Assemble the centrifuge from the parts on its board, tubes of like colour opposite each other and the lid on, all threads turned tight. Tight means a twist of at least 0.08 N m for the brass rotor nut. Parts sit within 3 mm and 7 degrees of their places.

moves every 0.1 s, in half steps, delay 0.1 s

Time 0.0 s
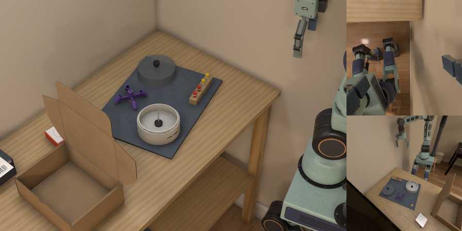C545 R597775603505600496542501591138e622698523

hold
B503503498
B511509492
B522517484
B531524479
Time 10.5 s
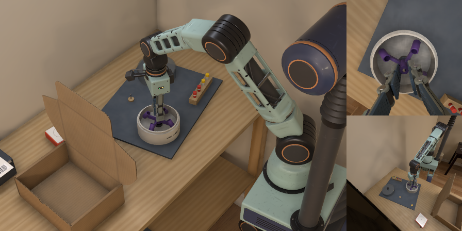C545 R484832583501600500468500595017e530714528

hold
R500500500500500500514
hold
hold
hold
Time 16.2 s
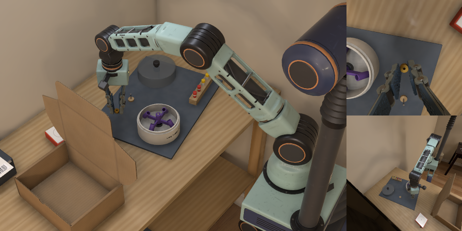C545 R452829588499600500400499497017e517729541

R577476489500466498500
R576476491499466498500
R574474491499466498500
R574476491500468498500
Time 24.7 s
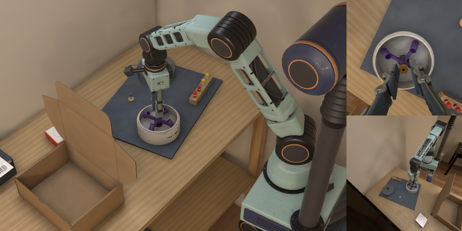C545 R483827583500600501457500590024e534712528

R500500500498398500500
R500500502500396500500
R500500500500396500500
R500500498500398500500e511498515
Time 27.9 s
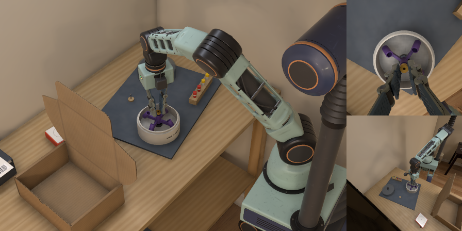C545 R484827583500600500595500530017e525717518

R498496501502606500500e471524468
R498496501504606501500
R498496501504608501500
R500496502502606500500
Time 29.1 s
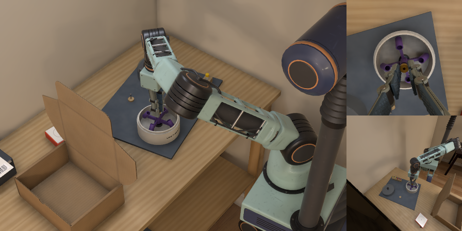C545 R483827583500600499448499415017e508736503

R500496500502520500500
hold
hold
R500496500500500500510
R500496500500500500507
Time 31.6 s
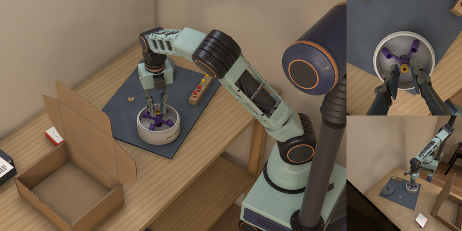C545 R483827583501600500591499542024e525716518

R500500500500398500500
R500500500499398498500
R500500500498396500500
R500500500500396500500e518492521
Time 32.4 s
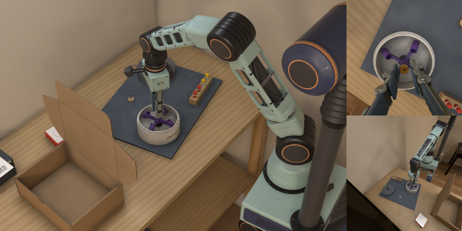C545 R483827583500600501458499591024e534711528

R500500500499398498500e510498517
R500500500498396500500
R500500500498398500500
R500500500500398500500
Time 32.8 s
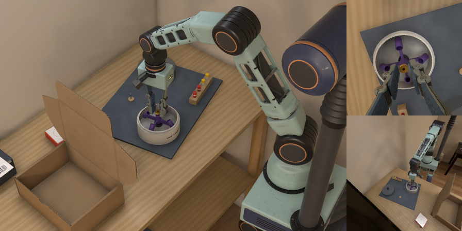C545 R483827583500600500406500534024e537710533

R500500500500422500500
R500500500500462500500
hold
hold
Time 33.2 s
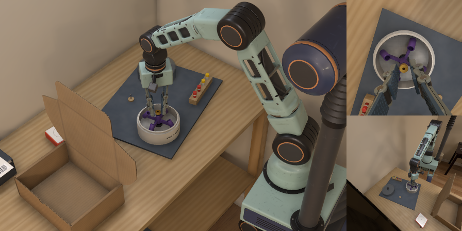C545 R483827583500600500402500479024e540710536

R500500500500500500476
hold
hold
R498500500
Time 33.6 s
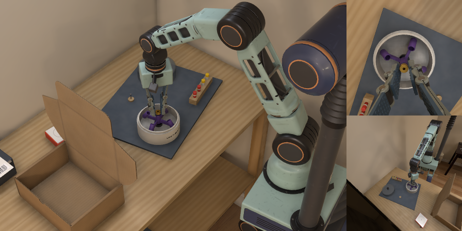C545 R484827583500600500402500479018e540710536

hold
hold
R498500500500524502500
R498500500500568502500e488502483
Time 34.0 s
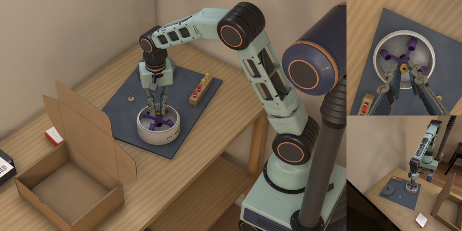C545 R484827583500600500402500481017e540710536

R498500500500596500500
R496500499502604500500
R498500500502606500500
R496500499502608500500
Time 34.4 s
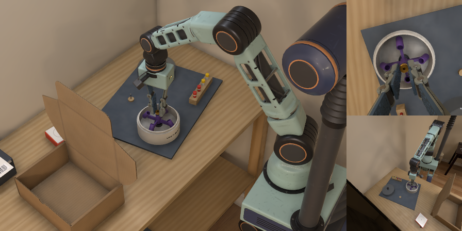C545 R484827583500600500413500550017e537711532

R498498500501606502500
R496498499501606502500e483506475
R496498501501606502500
R496498501502606500500
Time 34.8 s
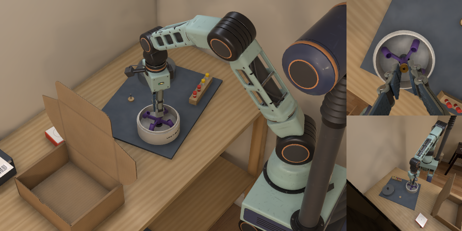C545 R484827583500600500476500597017e533712528

R498498501501606502500
R498498501501606502500e478510472
R498498501502606500500
R498498501502608500500
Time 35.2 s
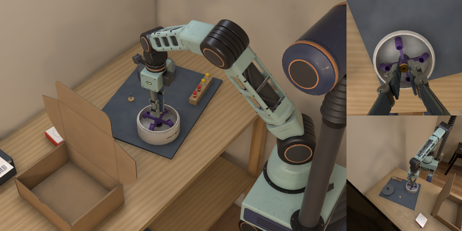C545 R484827583500600500553500585017e529714523

R498498501502606500500
R498498501502604500500
R498498501504606501500e474522469
R498496501504606501500
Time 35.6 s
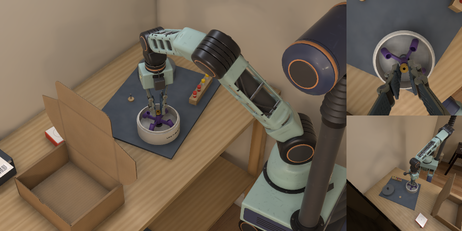C545 R484827583501600499598500520017e524717518

R499496504502606500500
R499496504501606502500e472528473
R500496502502606500500
R500496502502606500500
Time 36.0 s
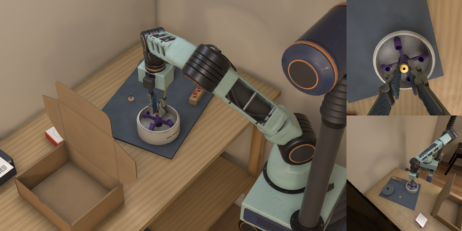C545 R483827583500600499582499443017e518723512

R500496502502606500500
R500496502502606500500e472534473
R500496502504606501500
R500496502504606501500
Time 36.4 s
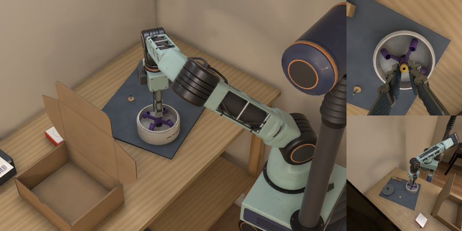C545 R483827583500600499516499401017e512729506

R500496500502606500500
R500496500502608500500e476538480
R500496500502582500500
R500496500502538500500
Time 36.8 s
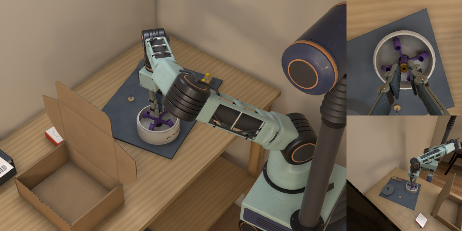C545 R483827583500600499441500419017e507737502

hold
hold
R500496500500500500510
R500496500500500500507
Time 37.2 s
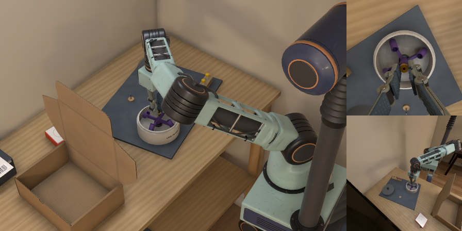C545 R483827583500600500434500425017e506739501

hold
hold
R500502500500498500500
R500502500500484500500
R500502500500466500500
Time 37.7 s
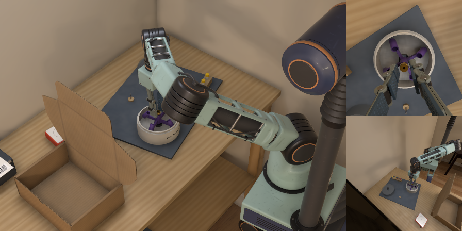C545 R483827583500600500434500425024e506739501

R500500500500436500500e510482509
R502500500500410498500
R500500500500400498500
R500500500499398498500
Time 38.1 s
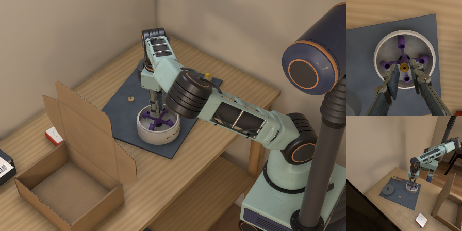C545 R483827583500600500475500403024e508734503

R500500500498396500500e524468522
R500500500498398500500
R500498500500396500500
R500498500500396500500
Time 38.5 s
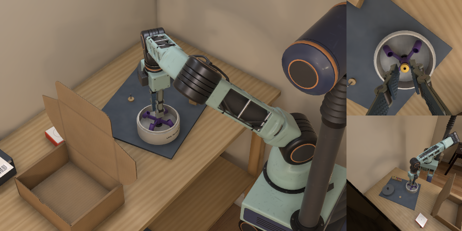C545 R483827583500600500550499414024e514727508

R500500500499396498500e524476522
R500500500500398498500
R500500500500398500500
R502500500498398500500e525478526
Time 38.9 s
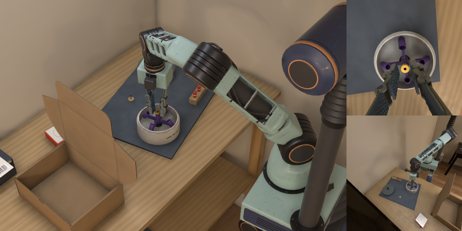C545 R483827583501600501597500475024e520721513

R500500500498398500500
R498500500500398500500
R500500500500398498500
R500500500499396498500e518488521
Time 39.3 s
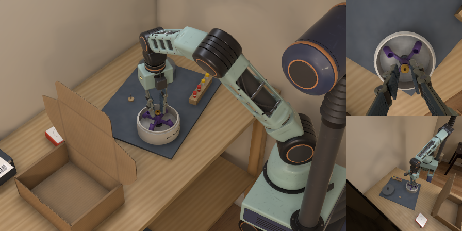C545 R483827583500600500586500551024e526716519

R500500500498396500500
R500500500498398500500
R500500500500398500500
R498500500500398500500
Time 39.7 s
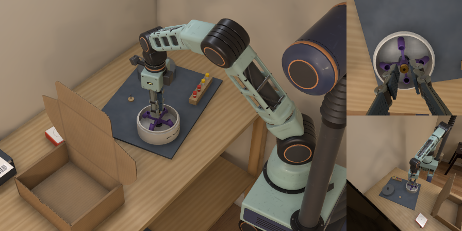C545 R483827583500600500524500597024e530713525

R500500498500396500500e514494518
R500500500500398500500
R500500500500398500500
R500500500499396498500
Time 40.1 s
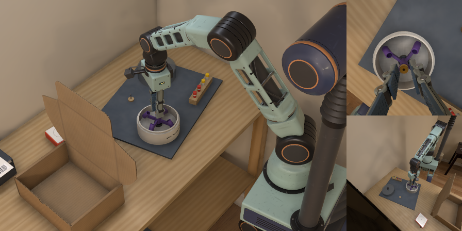C545 R483827583500600501449499586024e534711529

R500500500499398498500
R500500500500398500500
R500500500500398502500e513496513
R500500498500404500500
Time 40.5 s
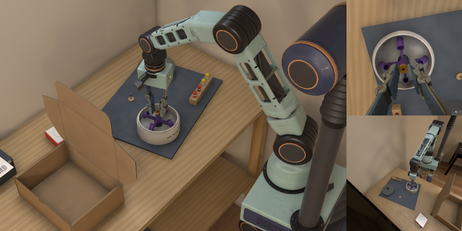C545 R483827583500600500403500525024e538710534

R500500500500440500500
hold
R500500500500498500500
R498500500500500500476
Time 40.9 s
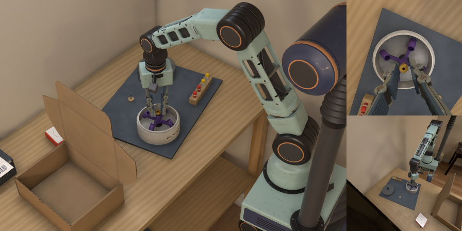C545 R483827584499600500402500479024e539710536

R500500500
hold
hold
hold
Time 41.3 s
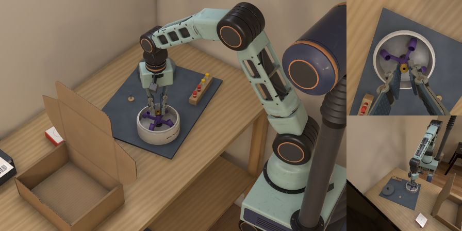C545 R484827583500600500402500479017e539710536

hold
R496500499500508500500
R496500499500544500500
R498500500500584500500
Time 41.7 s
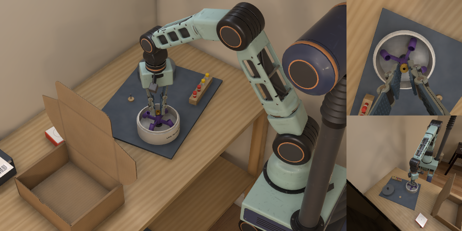C545 R484827583500600500402500481017e539710536

R498500500500604500500
R496500499502608500500
R496500499502608500500e481504475
R496500499501606502500
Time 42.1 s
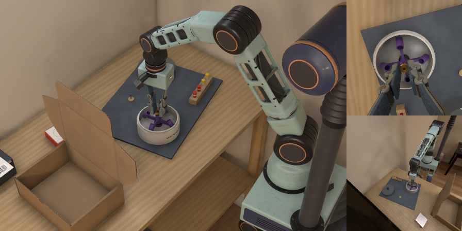C545 R484827583500600500413500550017e537711532

R496500499501608502500
R496498501501608502500
R496498501500608502500e479510475
R496498501501608502500
